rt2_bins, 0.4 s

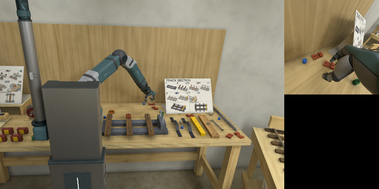R 604 -450 90, 33 12 -94, 41 -91 3, 29, tips 15 16 125, 15 77 126, 6 43 74. Base. Camera -986 -230 781, 92 -9 -37, -8 -100 4

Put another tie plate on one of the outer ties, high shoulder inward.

0 131 86 105 123 150 141 179 128 128 128 128 128 128 128 128 128 128 128 128
